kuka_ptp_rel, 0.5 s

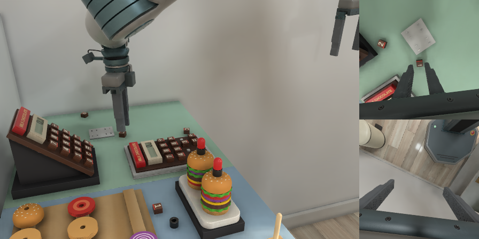R joints 97 -23 144 144 -48 -57 -131, 318 -307 201, 0 0 -100, 0 100 0, 128. L joints 32 53 -54 85 -120 74 72, 536 447 41, -1 -1 -100, 72 -69 0, 29. Torso joints 945. Base. Camera -257 807 460, 74 -52 -43, -58 -81 0

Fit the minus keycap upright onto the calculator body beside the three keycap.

R: PTP_REL {A1 0.03, A2 0.00, A3 0.02, A4 -0.05, A5 -0.04, A6 0.07, A7 0.06}
L: PTP_REL {A1 -0.23, A2 -0.88, A3 -0.25, A4 -1.79, A5 -0.33, A6 -1.04, A7 -1.11}
